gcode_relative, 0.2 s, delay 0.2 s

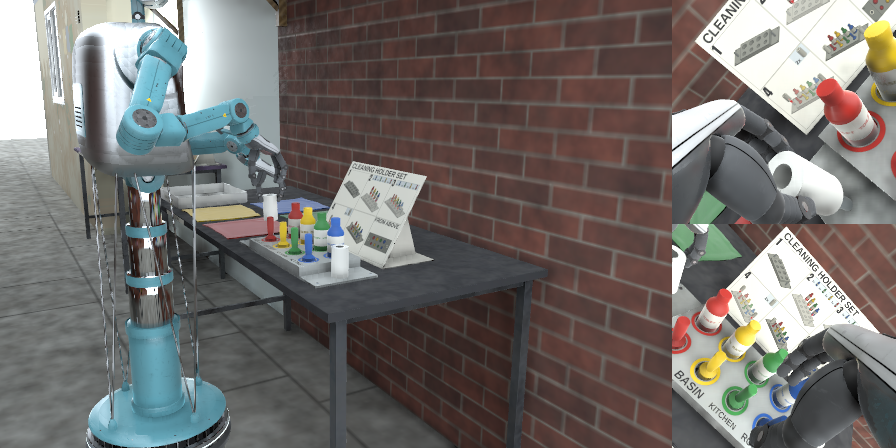R 271 -332 263, 0 0 -100, 100 9 0, 57, tips 15 11 124, 21 83 125, 4 83 125. L 404 -62 155, 0 0 -100, -98 20 0, 41, tips 15 -16 124, 21 -71 125, 4 -72 124. Base. Camera -436 -1955 532, 49 84 -22, 87 -50 0

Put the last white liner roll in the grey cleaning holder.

T1 G91 G1 X0.0 Y0.0 Z0.0 A0.0 B0.0 C0.0 S57.7
T2 G91 G1 X-0.4 Y-0.6 Z-4.6 A0.0 B0.0 C0.0 S26.2
